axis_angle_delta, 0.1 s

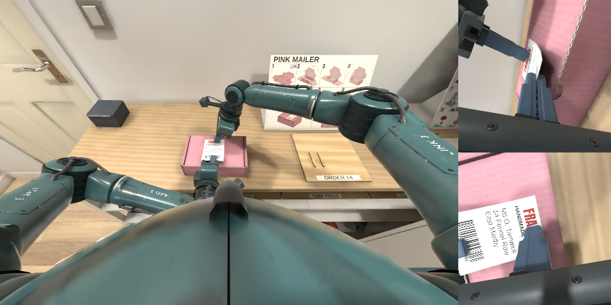R 520 44 905, 1 34 -94, 100 -2 1, 0. L 424 52 908, 95 -3 -31, -31 2 -95, 0. Base. Head 0 53. Camera 102 0 1371, 61 0 -80, 0 -100 0

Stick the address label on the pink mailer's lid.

right position: -0.1 -0.1 -0.9; rotation: -0.82 0.58 0.02 0.4; gripper: 0.0
left position: -0.1 -0.1 0.0; rotation: -0.30 0.71 -0.63 0.2; gripper: 0.0
base: 0.0 0.0 0.0
head: -0.1 -0.1
